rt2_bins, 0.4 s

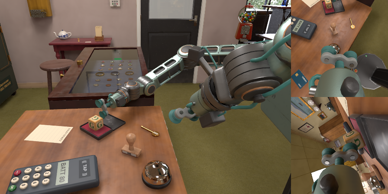R 765 -48 74, 55 83 -6, -26 10 -96, 40. L 488 231 227, 40 -54 -74, -87 -47 -13, 40. Camera 553 643 475, 5 -90 -44, -100 -6 1

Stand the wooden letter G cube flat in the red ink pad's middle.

0 119 116 157 81 159 125 0 128 128 128 128 128 128 0
